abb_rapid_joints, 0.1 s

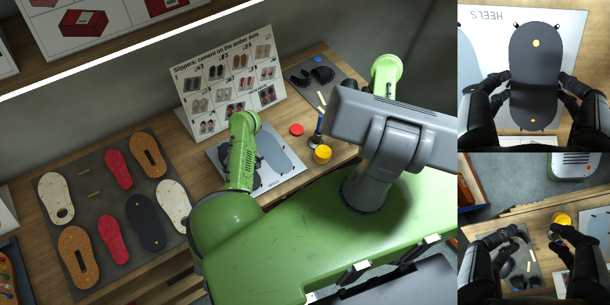R joints 28 -23 95 46 70 -160 -48, 427 -386 181, 0 0 -100, 0 100 0, 53, tips 18 -34 146, 18 35 146, -18 34 147, -18 -34 147. L joints -26 2 41 63 129 136 77, 488 3 35, 0 1 -100, -21 98 1, 74, tips 18 46 146, 18 -44 146, -18 -48 147, -18 50 146. Torso joints 754. Base. Camera -146 271 1192, 51 -18 -84, -33 -94 0
T_ROB_R: MoveAbsJ [28.5,-23.5,95.0,45.7,70.4,-159.9,-48.1], vmax, fine, tool0;
T_ROB_R: g_MoveTo 52.6;
T_ROB_R: Set_thumb [18.4,-34.0,146.3];
T_ROB_R: Set_index [18.4,34.7,146.3];
T_ROB_R: Set_middle [-18.4,34.3,146.6];
T_ROB_R: Set_ring [-18.4,-34.5,146.7];
T_ROB_L: MoveAbsJ [-25.7,2.0,41.3,63.2,128.7,135.8,76.5], vmax, fine, tool0;
T_ROB_L: g_MoveTo 73.5;
T_ROB_L: Set_thumb [18.0,46.0,146.5];
T_ROB_L: Set_index [18.4,-43.5,146.2];
T_ROB_L: Set_middle [-18.4,-47.8,146.6];
T_ROB_L: Set_ring [-18.4,49.6,146.5];
Set_torso [754.1];
Set_base [0.0,0.0,0.0];

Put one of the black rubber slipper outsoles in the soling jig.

T_ROB_R: MoveAbsJ [28.4,-23.5,95.0,45.7,70.4,-159.9,-48.0], vmax, fine, tool0;
T_ROB_R: g_MoveTo 52.4;
T_ROB_R: Set_thumb [18.1,-34.5,146.3];
T_ROB_R: Set_index [18.4,35.0,146.6];
T_ROB_R: Set_middle [-18.4,34.5,146.4];
T_ROB_R: Set_ring [-18.4,-35.1,146.9];
T_ROB_L: MoveAbsJ [-25.6,2.1,40.6,63.4,129.4,134.9,77.1], vmax, fine, tool0;
T_ROB_L: g_MoveTo 58.7;
T_ROB_L: Set_thumb [18.1,29.1,144.8];
T_ROB_L: Set_index [18.4,-17.8,142.0];
T_ROB_L: Set_middle [-18.4,-21.8,143.5];
T_ROB_L: Set_ring [-18.4,22.0,143.7];
Set_base [0.0,-0.2,0.0];
